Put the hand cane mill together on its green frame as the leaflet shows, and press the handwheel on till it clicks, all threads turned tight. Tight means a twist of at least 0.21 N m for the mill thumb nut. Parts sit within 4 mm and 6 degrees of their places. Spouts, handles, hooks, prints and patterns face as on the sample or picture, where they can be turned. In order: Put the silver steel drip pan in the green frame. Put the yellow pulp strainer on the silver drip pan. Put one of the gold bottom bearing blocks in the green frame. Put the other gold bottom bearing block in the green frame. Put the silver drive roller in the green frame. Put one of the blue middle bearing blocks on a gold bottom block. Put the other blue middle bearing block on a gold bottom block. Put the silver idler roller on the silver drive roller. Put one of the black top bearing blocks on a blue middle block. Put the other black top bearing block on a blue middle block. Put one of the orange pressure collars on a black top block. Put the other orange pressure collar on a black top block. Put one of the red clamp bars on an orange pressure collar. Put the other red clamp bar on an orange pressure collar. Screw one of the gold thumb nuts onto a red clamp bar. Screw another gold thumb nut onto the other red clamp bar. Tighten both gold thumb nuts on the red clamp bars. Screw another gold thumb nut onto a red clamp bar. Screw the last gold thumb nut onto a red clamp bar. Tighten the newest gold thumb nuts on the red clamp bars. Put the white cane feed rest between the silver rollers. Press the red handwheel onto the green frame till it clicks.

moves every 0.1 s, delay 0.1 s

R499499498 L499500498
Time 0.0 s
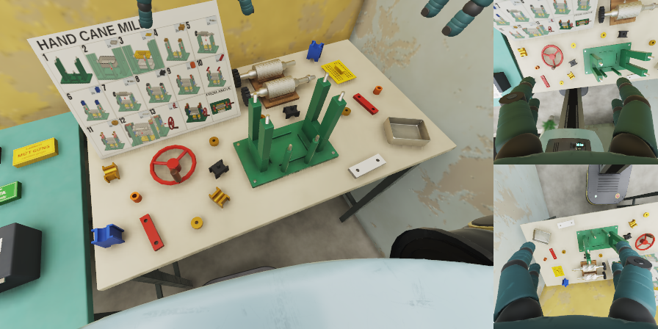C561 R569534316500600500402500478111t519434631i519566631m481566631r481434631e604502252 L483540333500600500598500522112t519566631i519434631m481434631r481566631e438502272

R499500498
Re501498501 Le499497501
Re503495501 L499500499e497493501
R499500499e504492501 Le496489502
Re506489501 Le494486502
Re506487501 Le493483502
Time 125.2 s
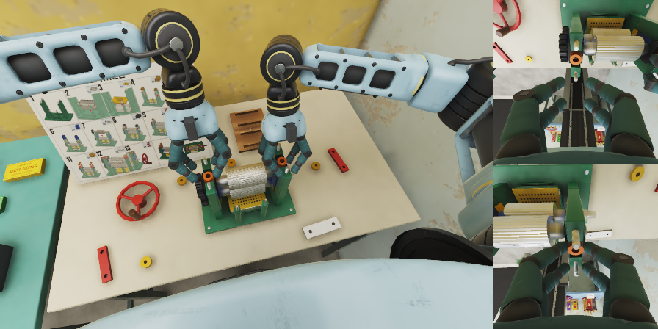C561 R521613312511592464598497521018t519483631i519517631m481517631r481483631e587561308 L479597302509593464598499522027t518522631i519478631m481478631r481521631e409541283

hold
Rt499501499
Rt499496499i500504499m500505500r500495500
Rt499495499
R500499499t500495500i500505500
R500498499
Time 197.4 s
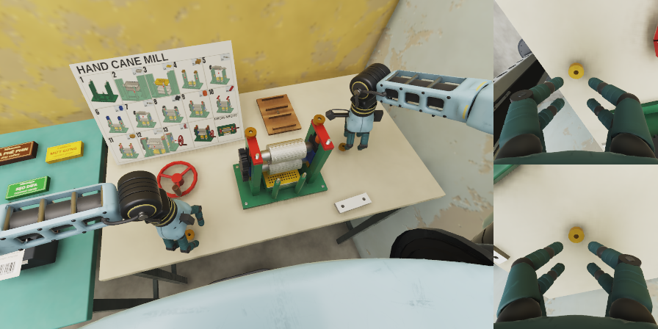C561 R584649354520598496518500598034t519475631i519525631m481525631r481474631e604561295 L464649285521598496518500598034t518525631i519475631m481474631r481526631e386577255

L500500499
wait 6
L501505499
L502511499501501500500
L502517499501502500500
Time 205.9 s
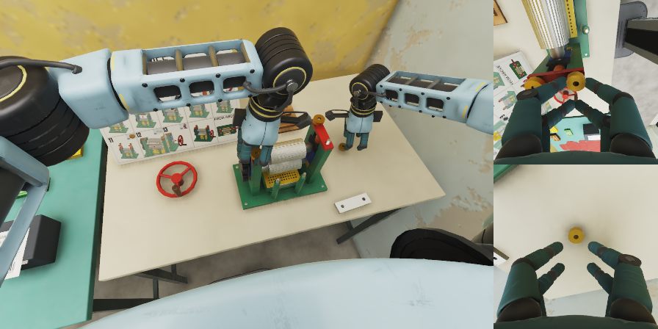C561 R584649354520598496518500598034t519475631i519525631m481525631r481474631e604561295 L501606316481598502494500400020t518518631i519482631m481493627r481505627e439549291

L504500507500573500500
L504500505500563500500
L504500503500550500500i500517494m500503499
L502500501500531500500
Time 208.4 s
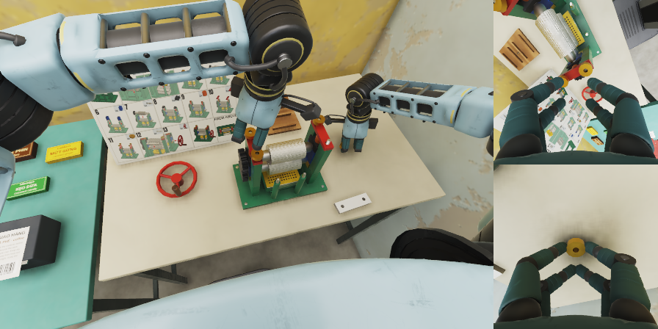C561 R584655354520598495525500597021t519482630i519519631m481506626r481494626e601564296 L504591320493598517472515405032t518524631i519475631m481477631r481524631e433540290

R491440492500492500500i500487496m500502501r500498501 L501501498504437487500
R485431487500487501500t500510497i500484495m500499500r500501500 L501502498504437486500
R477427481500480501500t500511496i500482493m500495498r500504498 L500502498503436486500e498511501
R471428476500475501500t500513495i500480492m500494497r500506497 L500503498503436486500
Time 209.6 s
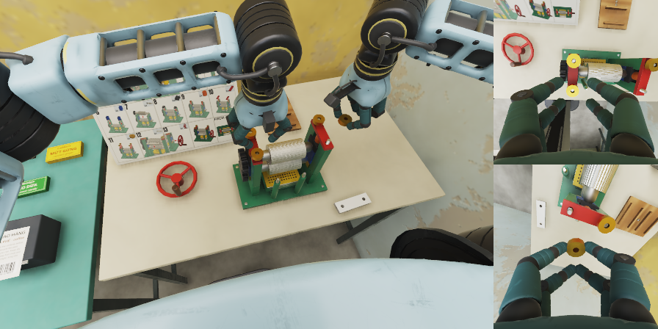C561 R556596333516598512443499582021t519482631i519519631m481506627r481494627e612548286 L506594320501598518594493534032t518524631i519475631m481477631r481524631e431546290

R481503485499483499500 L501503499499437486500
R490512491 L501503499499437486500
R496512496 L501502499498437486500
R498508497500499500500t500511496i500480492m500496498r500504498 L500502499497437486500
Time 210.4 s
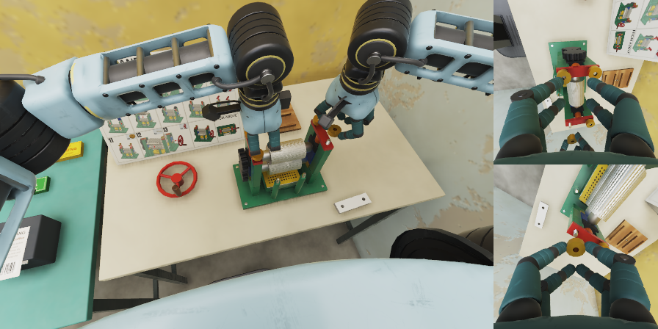C561 R550598328515598515428500570022t519481631i519519631m481507628r481492627e611547288 L506596320506598518483483597032t518524631i519475631m481477631r481524631e430553290

Ri500488496 L501504498496440487500
R499499499 L501505499496445488500
L500508499497458491500
L500510499498473494500
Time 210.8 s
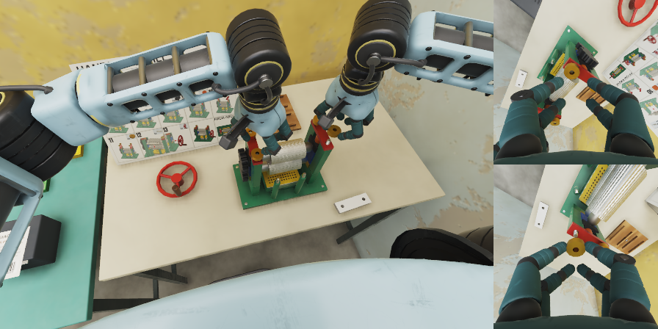C561 R550598328514598515428500570022t519481631i519519632m481509628r481491628e611547288 L507597320508598519419495559032t518524631i519475631m481477631r481524631e430557290

L499508498499486496500
hold
L499501499500498499500
hold
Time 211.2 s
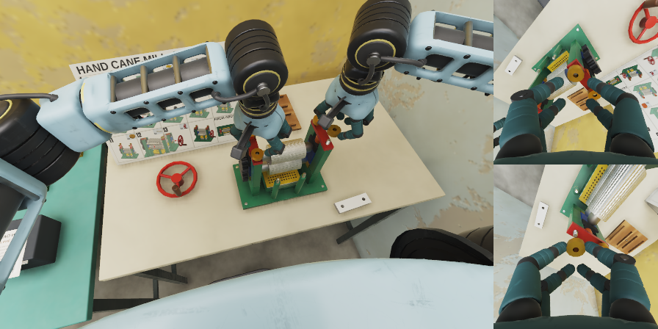C561 R550598328515598515428500570022t519481631i519519632m481509628r481491628e611547288 L507600320509598519410500544032t518524631i519475631m481477631r481524631e430560289

hold
hold
R499504498500499501500
R499508497
R499512497
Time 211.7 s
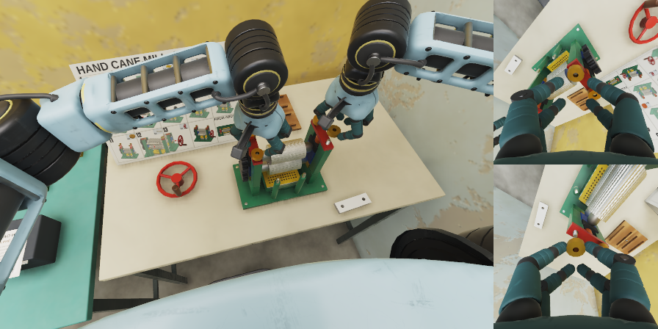C561 R550599328514598515428500570022t519481631i519519632m481509628r481491628e611548288 L507600320509598519410500544032t518524631i519475631m481477631r481524631e430560289

R499513497
R499513498
R499511498
R499509499
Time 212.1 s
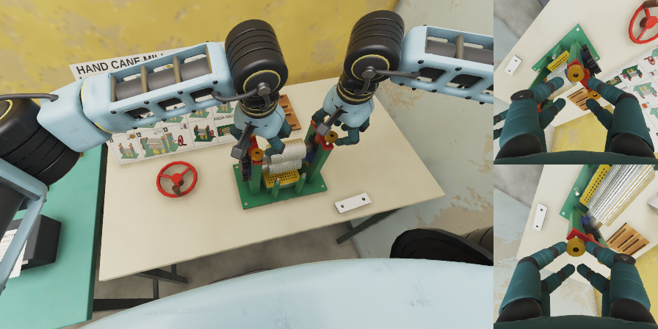C561 R550604328514598515428500569022t519481631i519519632m481509628r481491628e611549287 L507600320509598519410500544032t518524631i519475631m481477631r481524631e430560289

R499507498501501500500
R500504498501511500500
R501501496500525500500
R502501495500544500500i500486495m500498499r500501499
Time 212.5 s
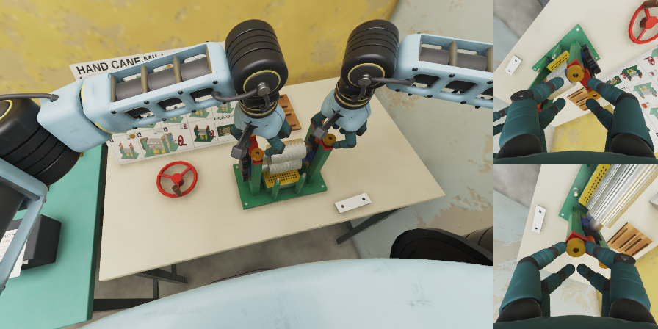C561 R550606328514598515432499573022t519481631i519519631m481509628r481491628e611549288 L507600320509598519410500544032t518524631i519475631m481477631r481524631e430560290

R502501493500559500500t500509497i500484494m500496498r500503498
R502500492500568500500t500511497i500482493m500494498r500505498
R500500491500573500500t500512496i500480492m500493497r500507497e492500510
R499500491500574499500t500514495i500478491m500492497r500508497e494499508 Le502503500
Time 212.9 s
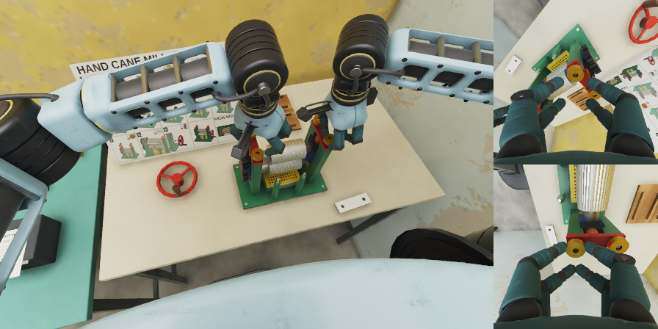C561 R551606326519598503490499599021t518481631i519519631m481506627r481493627e609550291 L507600320509598519410500544032t518524631i519475631m481477631r481524631e430560289

R497500491500575499500i500477490m500491496r500509496e496499505
R496500491500575499500i500478491m500493496r500507497e499500502
R494500492500575500500t500512495i500479491m500494497r500506497
R493500494500575500500t500512496i500480492m500495498r500505498
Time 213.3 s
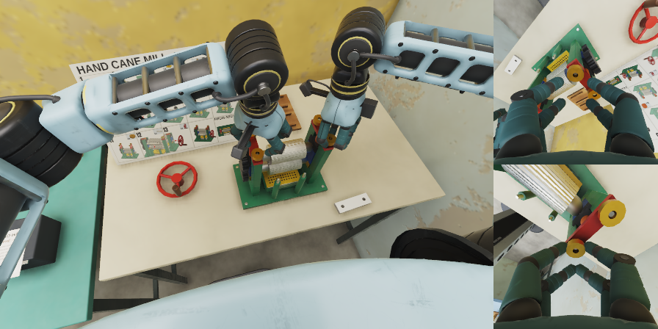C561 R550606323515598487568499573020t518482631i519518631m481506627r481494627e608550292 L507600320509598519410500544032t518524631i519475631m481477631r481524631e430561289

R492500495500574500500t500511496
R492500497499574500500t500512496i500479491m500494497r500506497
R491500499499574500500i500479492
R492499500500575500500
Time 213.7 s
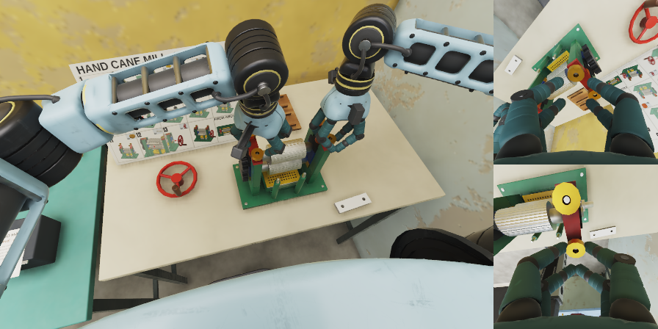C561 R547606322500598480600499498020t518482631i519519631m481506627r481494627e609550290 L507600320509598519410500544032t518524631i519475631m481477631r481524631e430561289

R492500502500575500500
R493500503500575500500t500511496i500480492m500495497r500505498
R494500505500575500500
R496499506500574500500
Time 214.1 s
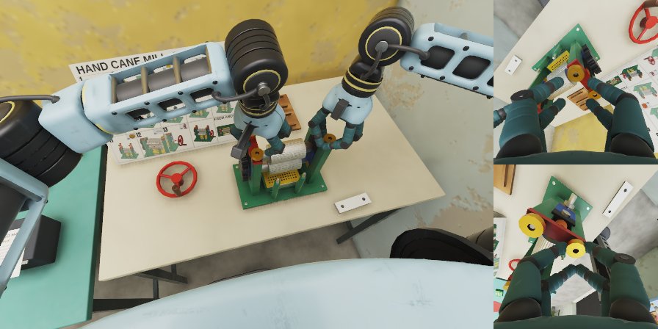C561 R544606323486598486564499423020t518482631i519518631m481506627r481494627e613551285 L507600320509598519410500544032t518524631i519475631m481477631r481524631e430561289

R497499506500574501500e508497487
R499499507500574501500e507497488
R500500507500575501500t500513496i500479491m500494497r500506497e505497490
R502500507500575500500
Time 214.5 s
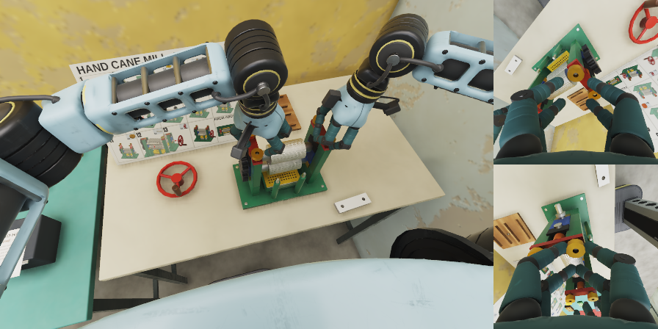C561 R543606326480598502486499401020t518482631i519519631m481506627r481494627e616550280 L507600320509598519410500544032t518524631i519475631m481477631r481524631e430561289

R503500506500575500500
R505500505500574500500
R506499503500573500500t500511496i500480492m500495498r500504498
R505499502501563501500t500510496i500481492m500496498
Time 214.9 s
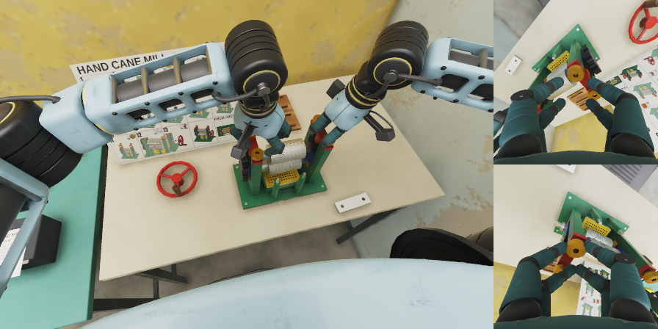C561 R545606329488598516416499445020t518482631i519519631m481506627r481494627e616550279 L507600320509598519410500544032t518524631i519475631m481477631r481524631e430561290

R504499501501550500500i500482493m500497499r500503499
R503500500501531500500t500510497r500502499
R501500500500516500500t500511496i500481492m500495498r500504498
Rt500512496i500479492m500494497r500506497
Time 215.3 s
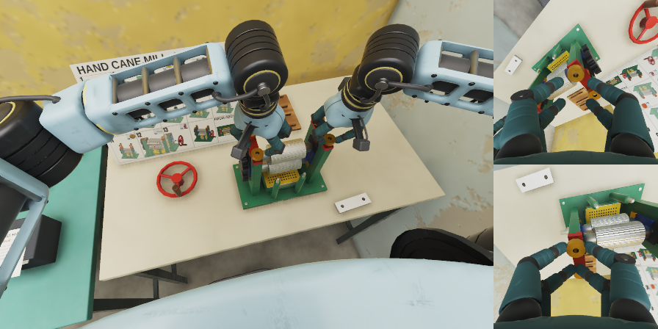C561 R547606329498598520400499495021t518482631i519519631m481506627r481493627e615551282 L507600320509598519410500544032t518524631i519475631m481477631r481524631e430561290

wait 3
R500499500t500506498i500489497m500497499r500503499
R500498500t500501500i500501500m500500501r500500501
Rt500498500i500502500m500502500r500498500
R499497499500498500500t500496500i500504500m500504500r500496500
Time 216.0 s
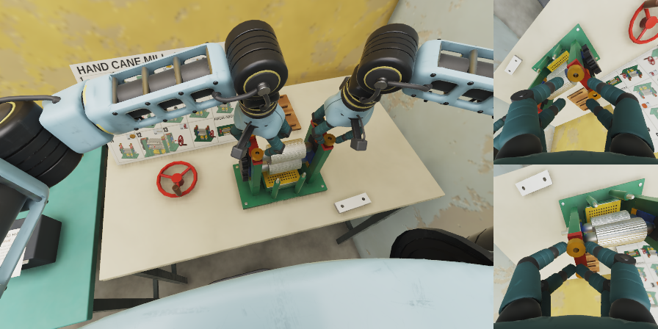C561 R547606329498598520400499498023t518481631i519521631m481507628r481493628e615551282 L507600320509598519410500544032t518524631i519475631m481477631r481524631e430561290

R497494500500488499500t500494500i500504500m500510501r500490501
R495491500501475499500t500495500i500504499m500512502r500488502
R494492498501455499500t500498500i500501500m500512503r500489503
R493494496501439499500r500492502
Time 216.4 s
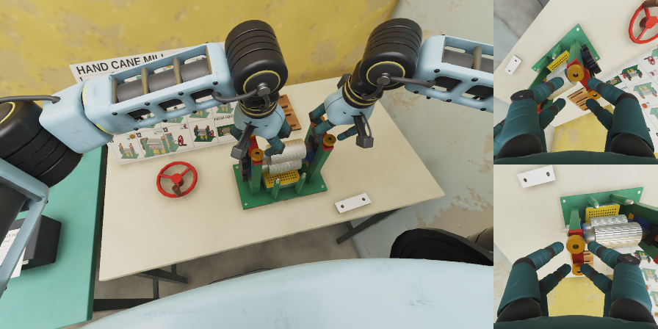C561 R546604329496598520402500482033t518475631i519525631m481516629r481483629e615551281 L507600320509598519410500544032t518524631i519475631m481477631r481524631e430561289

R492497494500429500500t500501500i500499500m500505502r500495502
R492498493500425500500m500503501r500497501
R494499492500423501500r500498501e500497500 Le501500501
R496500490500422501500
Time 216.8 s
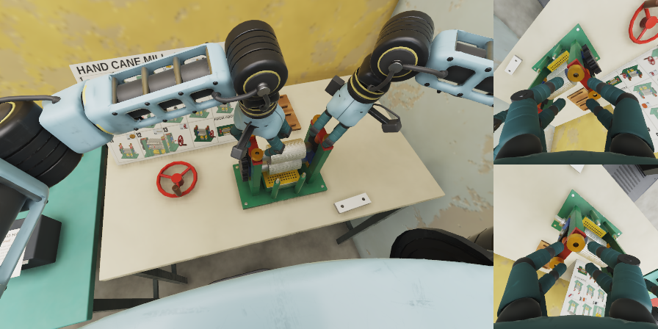C561 R544603328483598511443500418032t518476631i519524631m481523631r481477631e616550279 L507600320509598519410500544032t518524631i519475631m481477631r481524631e430561289

R498499490501422501500m500501500
R500499489501422500500
R501499489501422500500
R503499490500422500500
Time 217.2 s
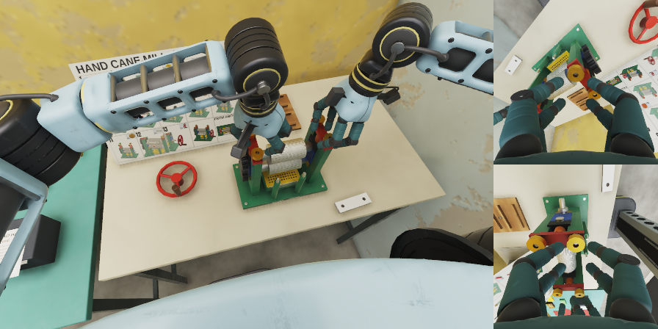C561 R543603324480598494528500404032t518476631i519524631m481524631r481476631e615549281 L507599320509598519410500544032t518524631i519475631m481477631r481524631e430560289

R505499492500423500500
R507499493500423500500
R508500495500423500500e488499518
R508500497500422500500e488498516
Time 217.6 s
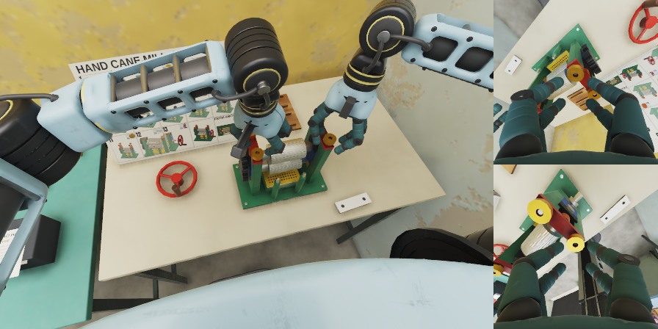C561 R545603322492598481592500460032t518476631i519524631m481524631r481476631e612550286 L507599320509598519410500544032t518524631i519475631m481477631r481524631e430560289

R509499499500422500500e489497515
R508499501499422500500e491498512 L499500498
R508499503500422500500e492499510
R507499505500423500500e495499507
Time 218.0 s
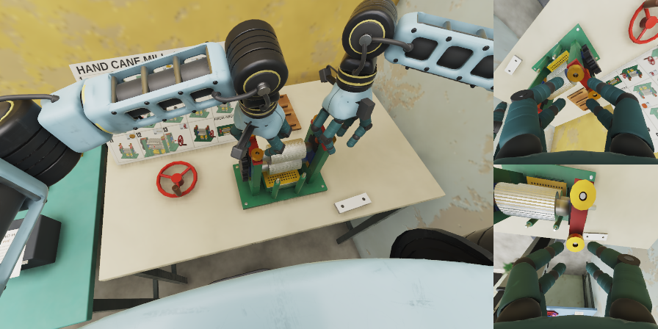C561 R548603322507598481593500536032t518476631i519524631m481524631r481476631e609549291 L507600320509598519410500544032t518524631i519475631m481477631r481524631e430560289

R505499506500423500500e498499503 L500503499
R503499507500423499500e500499501 L500507499
R501500508500422499500e502499498 L500510499
R499502508500424499500 L499511499
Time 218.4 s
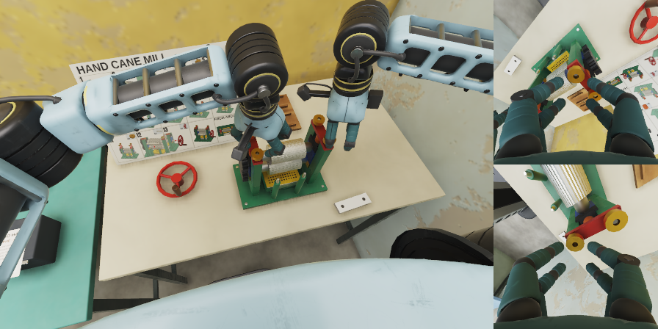C561 R551603325520598496521500598032t518476631i519524631m481524631r481476631e608549292 L508601320509598519410500544032t518524631i519475631m481477631r481524631e430561289

R498504507500435500500 L499510499
R497505505500449500500t500505500i500495500m500495500r500505500 L499508499t500496500i500505500m500505500r500496500
R498505502500468500500 L500506499
Rt500505500i500495500m500495500r500505500 Lt500496500i500505500m500505500r500496500
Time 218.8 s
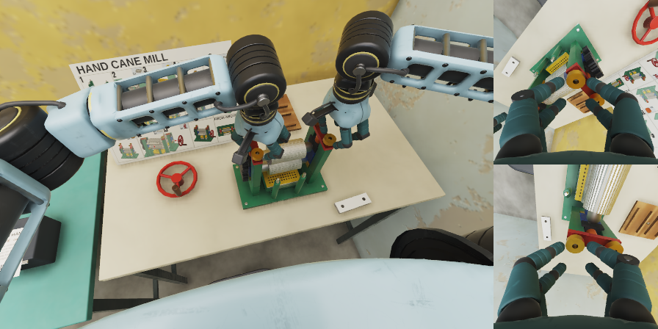C561 R551605328518598510453500588027t518478631i519522631m481522631r481478631e609549290 L507604320509598519410500544028t518522631i519477631m481478631r481523631e430562289

R499502499t500501500i500499500m500499500r500502500 L499502498t500496500i500505500m500504500r500496500
Rt500504499i500493498m500493498r500507498 Lt501500500i500501500m500501500r500498500
Rt500510496i500484494m500485494r500515494 Lt500495498i500508497m500508497r500493498
R499500499500502500500t500514494i500478490m500479491r500521490 L500500499500501500500t500489496i500517493m500516493r500485494
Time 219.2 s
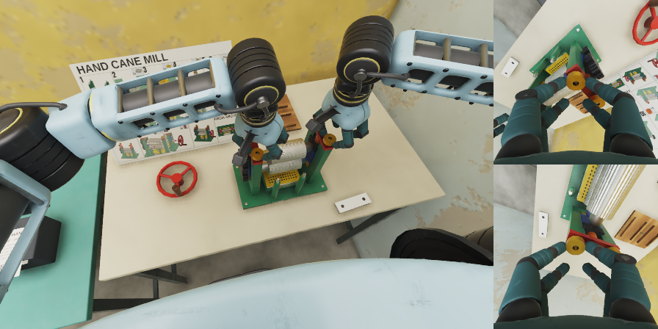C561 R551605328517598511445500583022t518481631i519519631m481516630r481484630e610550289 L508605320509598519410500544024t519520631i519480631m481482631r481519631e430563289

R500499497500512500500i500479491m500485493r500516492 L501500498500512500500t500485494i500522490m500521490r500480491
R500499496500526500500t500515495i500477491m500490496r500510496 L502499497500526500500t500486495i500521491m500515493r500485493
R501499493500546500500r500509496 L503499495500545500500t500485495i500522491m500509496
R501499491500562500500i500478491 L504499493500561500500r500491496
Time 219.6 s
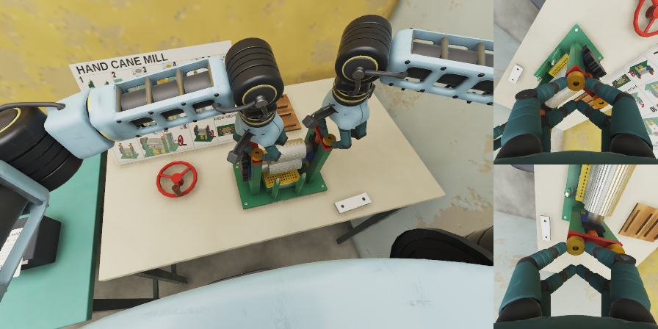C561 R551606327519598508460500592020t518482630i519518630m481506626r481494626e610550290 L508605320512598517419500558020t519519630i519482630m481495626r481507626e429563289

R499499490500572500500e494500508 L504499491500571500500
R497499489500576499500e495500506 L503499490500576499500
R495499490500578499500e498499503 L500499489500578499500
R494499491500579499500e501501499 L498499489500578499500
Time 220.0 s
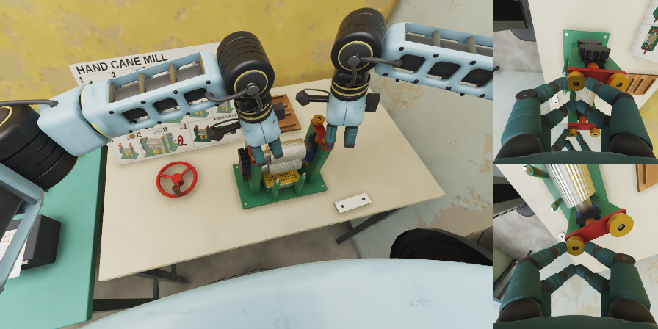C561 R551606324519598492537501593020t518482630i519518631m481506627r481494627e608550292 L510606317520598503484500599020t519518630i519482630m481495626r481507626e427562289

R492499493500579500500e503501496 L496499490500578499500
R491499494500579500500e506500493 L495499490500578500500
R490499497500579500500 L493499492500578500500
R490499499500578499500 L491500493500578500500
